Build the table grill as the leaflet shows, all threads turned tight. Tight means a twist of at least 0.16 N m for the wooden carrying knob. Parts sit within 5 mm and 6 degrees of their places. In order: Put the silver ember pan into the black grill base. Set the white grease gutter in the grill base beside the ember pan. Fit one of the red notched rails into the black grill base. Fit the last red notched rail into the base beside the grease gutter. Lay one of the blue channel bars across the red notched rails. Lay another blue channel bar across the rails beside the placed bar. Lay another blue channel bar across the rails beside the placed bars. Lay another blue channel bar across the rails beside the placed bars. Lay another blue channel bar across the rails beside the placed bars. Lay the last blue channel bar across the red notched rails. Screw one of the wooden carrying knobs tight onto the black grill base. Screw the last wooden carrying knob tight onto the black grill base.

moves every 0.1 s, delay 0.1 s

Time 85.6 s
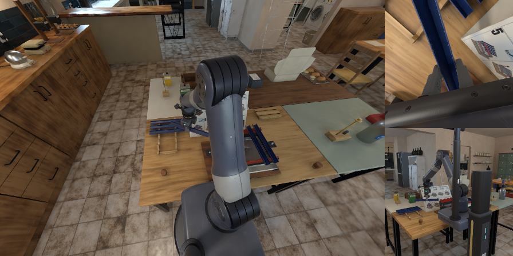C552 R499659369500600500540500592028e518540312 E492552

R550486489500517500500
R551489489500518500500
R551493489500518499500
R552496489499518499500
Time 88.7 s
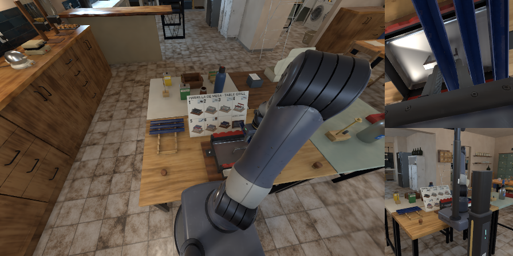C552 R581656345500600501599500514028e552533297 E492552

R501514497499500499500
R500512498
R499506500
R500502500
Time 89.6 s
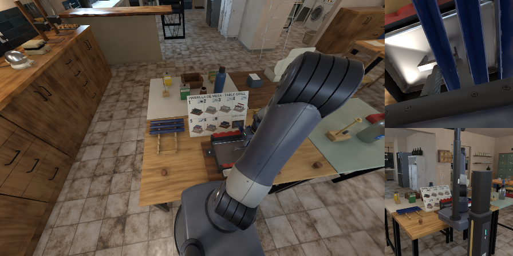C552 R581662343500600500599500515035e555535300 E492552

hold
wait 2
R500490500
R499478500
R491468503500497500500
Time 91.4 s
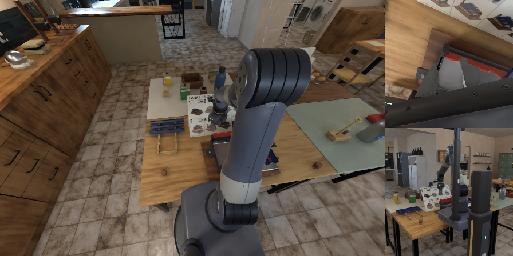C552 R532648365501600499567500574043e533533302 E492552

R453500521501481501500
R453502520500481500500
R455506520500481500503
R455513520500482501500
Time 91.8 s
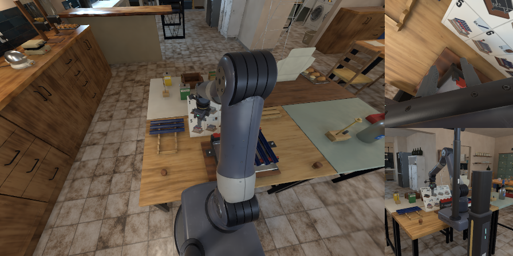C552 R512648374501600499544500590043e525537309 E492552

R455521519500482501500
R460529517500484501500
R463535516501485501500
R466539515501486501500
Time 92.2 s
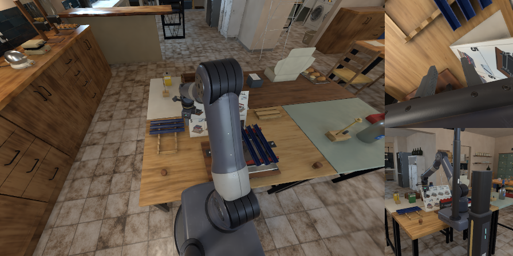C552 R493657383501600499519501598046e515546320 E492552

R470540514500487500500
R471541513500488500500
R473539512501489501500
R480529508501491501500
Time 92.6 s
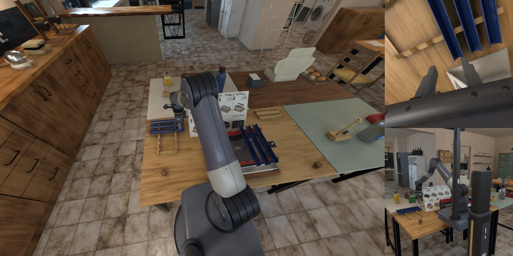C552 R479675389501600499498501600046e504561331 E492552

R487520506500494500500
R494509503
R498502500501499501500
R501499499
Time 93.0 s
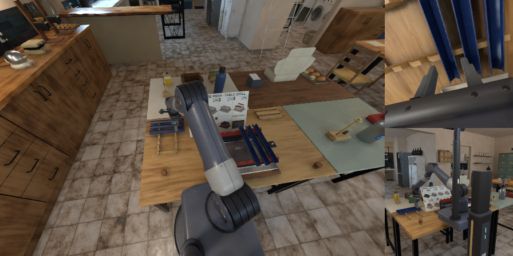C552 R473685392501600499489501599046e500570335 E492552

hold
hold
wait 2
R502498499
hold
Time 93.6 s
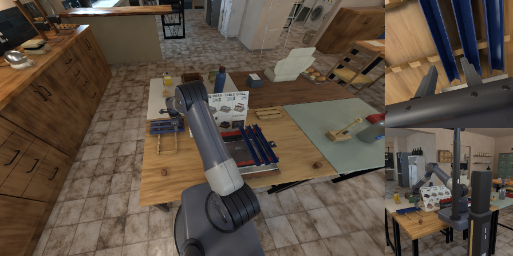C552 R473685392500600500489500599046e500569335 E492552

hold
hold
R492500498
R482501496500500500496
R471503495
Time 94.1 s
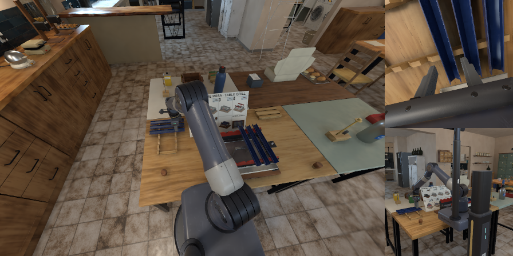C552 R471685392500600500489500599046e499570335 E492552

R465505494500500500497
R470510495
R479515496
R490517498
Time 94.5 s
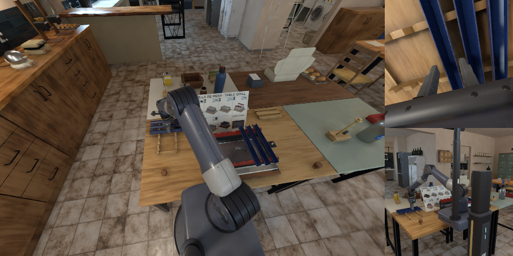C552 R458687390501600499489501599039e492575334 E492552

R497515499
R501509499
hold
hold
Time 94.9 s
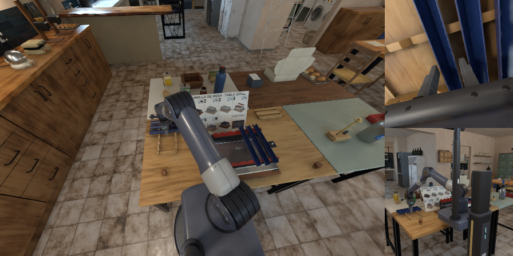C552 R456694390501600499489501599039e489580335 E492552

R501499500500500500461
hold
R501499499
hold
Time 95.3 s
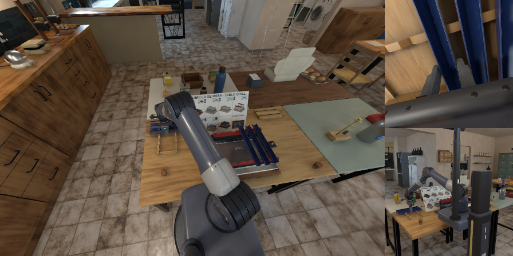C552 R456694390501600499489501599028e489580335 E492552

hold
hold
R501488499
R501476499
R504462498500502500500
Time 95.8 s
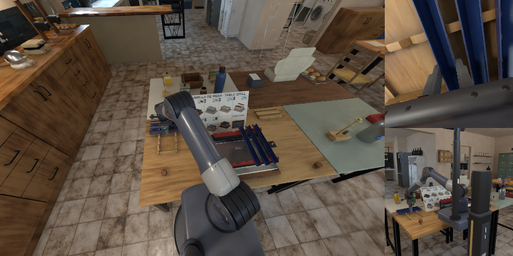C552 R456693390501600499489501599028e490579335 E492552

R509453496500504500500
R519450493500507500500
R528454490500510500500
R533456489500512500500
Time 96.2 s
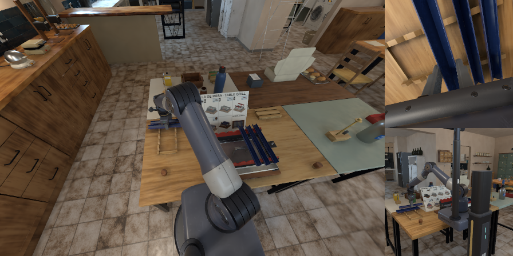C552 R459675388501600499495501600028e495566329 E492552

R537458487500514500500
R541466486500515500500
R545473484500517500500
R548481483500518500500
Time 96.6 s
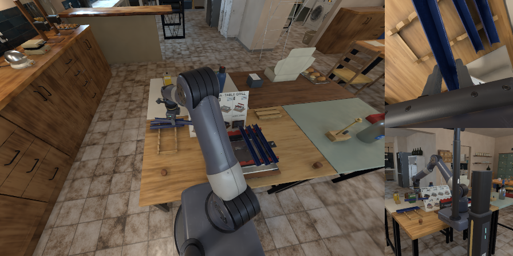C552 R475658383500600500515500599028e506550321 E492552

R549488483500519500500
R548494483499519500500
R548498483500518500500
R549499483500518499500
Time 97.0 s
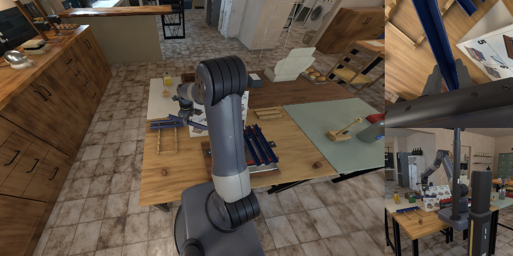C552 R495652376500600500542501591028e517541313 E492552

R549499483500519499500
R550499483500519500500
R549499483500519500500
R549499482499519499500
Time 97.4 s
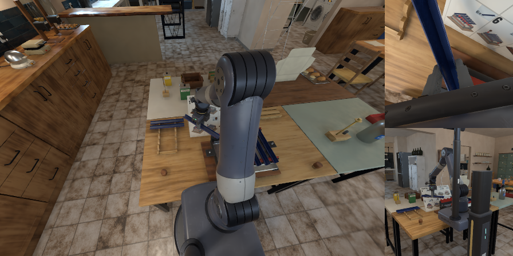C552 R516652369500600500566500575028e527536307 E492552

R548499483500518499500
R548499484500518500500
R549499483500519500500
R549499483500519499500
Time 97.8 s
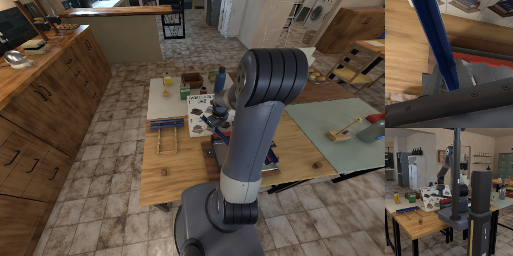C552 R537652361500600500584500554028e535533302 E492552

R549499483500518499500
R547499484500518500500
R543499485500517500500
R534499489500513499500
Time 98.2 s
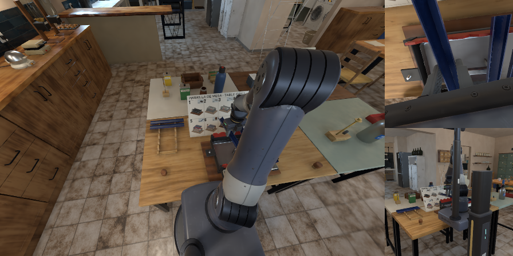C552 R558652354499600500596500528028e543531298 E492552

R523499492500509499500
R511499496
R504499499
hold
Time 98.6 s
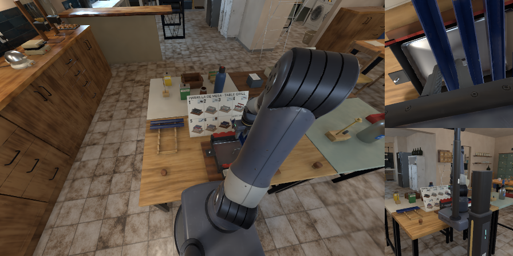C552 R568652350500600500599500514028e546531296 E492552

hold
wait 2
R499499500
R499500500
hold
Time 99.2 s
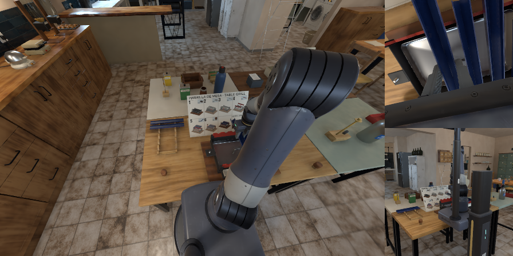C552 R568652350500600500599500514028e546531296 E492552

hold
hold
R501501493
R502503485
R503506481
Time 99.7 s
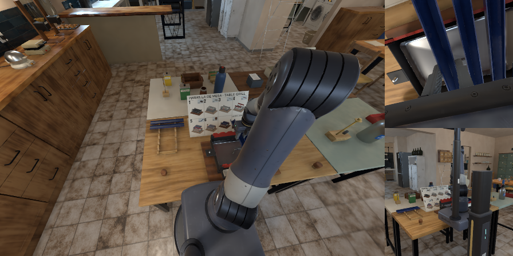C552 R568653348500600500599500515028e546531296 E492552

R503510482
R502513487
R501514493
R500514497499501500500
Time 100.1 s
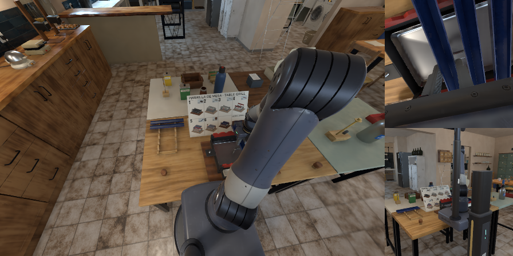C552 R569658342500600500599500515028e547531295 E492552

R500512499
R500507500500500500500
hold
hold
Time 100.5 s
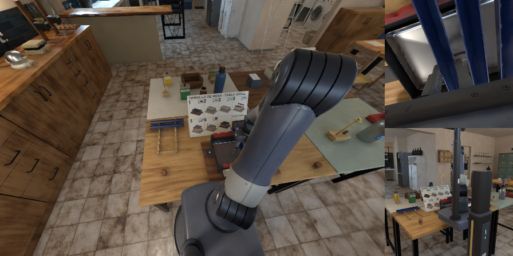C552 R569662342500600500599500514028e549533299 E492552

R501501500
R501500500500500500510
R501500500500500500508
hold
hold
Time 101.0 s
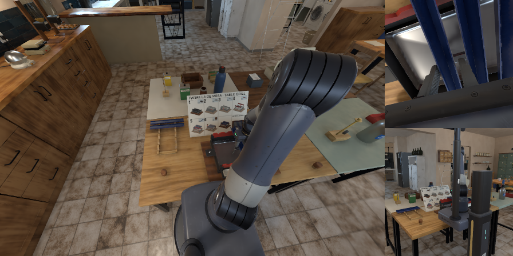C552 R569662342500600499599500514036e549533299 E492552

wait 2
R499489499
R497478500
R486473506501495500500
R473476512500490500503
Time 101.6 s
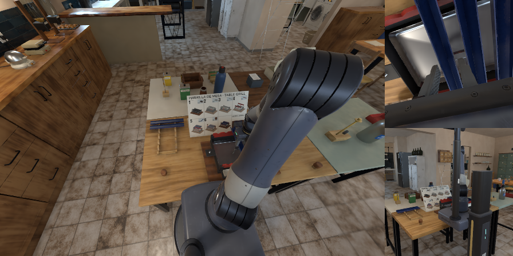C552 R569657342500600500599500514036e547531295 E492552

R460487518500486500500
R453498521500484500500
R449506523500483500500
R449510523500483501500
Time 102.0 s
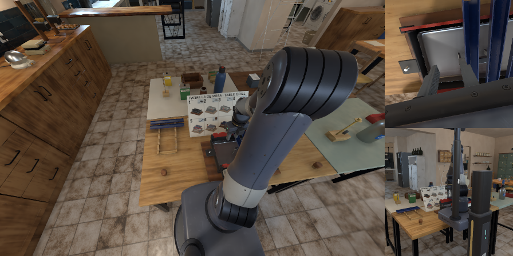C552 R553651349501600500595500533039e540530293 E492552

R451513522500483501500
R451515522500483501503
R450515522500483501500
R450515522500483501500
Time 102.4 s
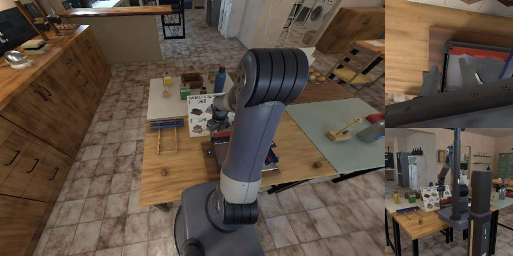C552 R532656359501600499583500556041e533533303 E492552

R451515522501483501500
R451515522501483501500
R451515522500483500500
R451515522500483500500
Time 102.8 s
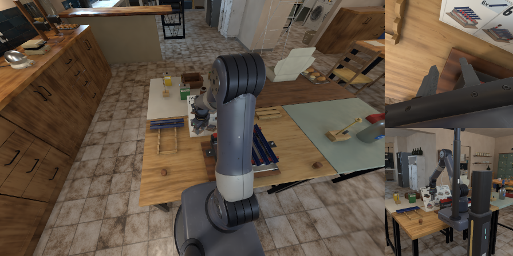C552 R510663369500600500566500575042e522540314 E492552

R452515522500483501500
R452514521500483501503
R452514522501483501500
R451514522501483501500
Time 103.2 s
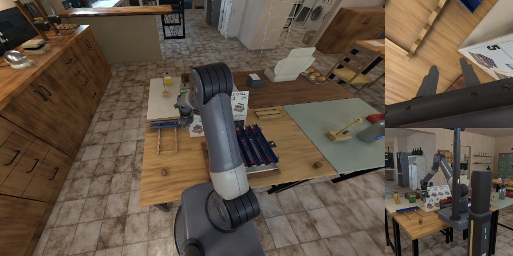C552 R489669379501600499545501589043e511550323 E492552

R452514521500483501500
R452514521500483501500
R452514522500483500500
R452513522501483500500
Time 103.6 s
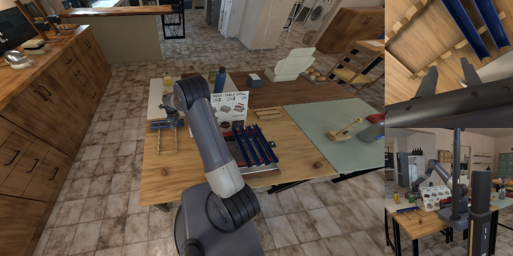C552 R468676388500600499521501598045e499564330 E492552

R453513521501484501500
R456512519501485501500
R466509515500488501500
R477506511500492501500
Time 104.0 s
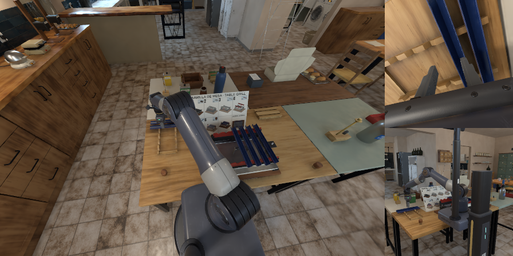C552 R448682398501600499497501600045e488582335 E492552

R490501506501496501500
hold
hold
hold
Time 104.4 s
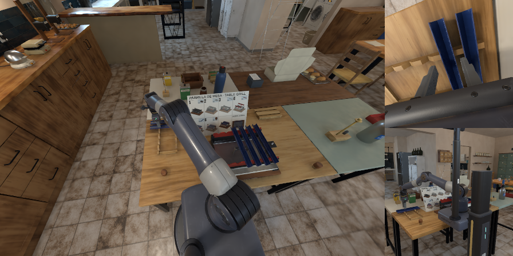C552 R441684401500600499488501599045e485590336 E492552

hold
R501499499
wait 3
R509500500
R517502501500500500496
R524505502
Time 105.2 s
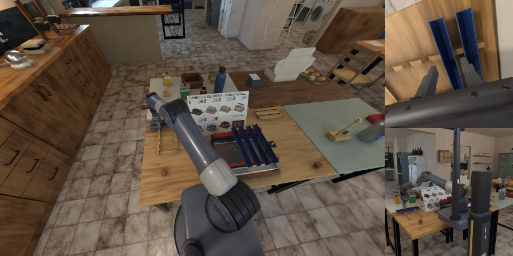C552 R443684401500600499489501599045e485589337 E492552

R528508503500501500494
R524512502
R516516501
R507516500
